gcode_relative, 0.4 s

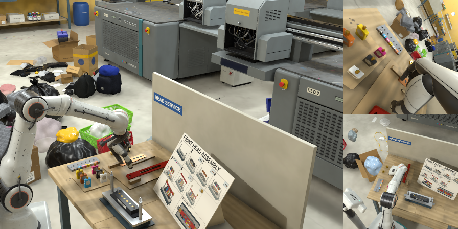R 570 248 41, 37 -12 -92, -22 95 -21, 49, tips 21 19 176, 20 116 178, 9 62 105, -14 57 94, -30 56 85. Base. Camera 141 -1492 1055, 33 86 -39, 94 -35 3

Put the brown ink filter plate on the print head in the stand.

G91 G1 X-11.3 Y-22.5 Z0.0 A0.0 B0.0 C0.0 S47.0
M100 (index) 1.3 -2.3 -0.3
